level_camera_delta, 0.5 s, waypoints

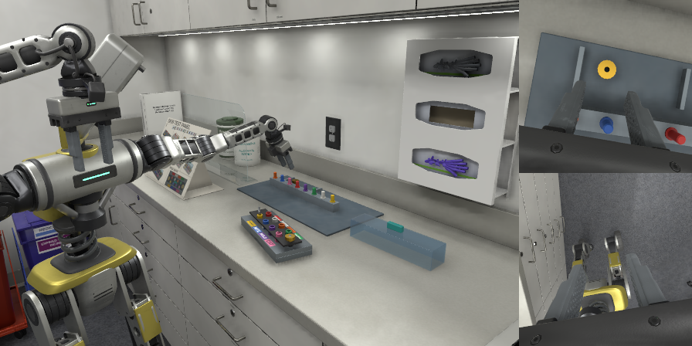R -314 204 740, 0 100 0, -63 0 -77, 47. L 98 510 1676, 37 90 23, 54 0 -84, 44. Base. Camera 610, -1 31 95, 100 4 0

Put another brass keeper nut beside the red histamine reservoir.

R500500500 L533573520500500500498 B500500500
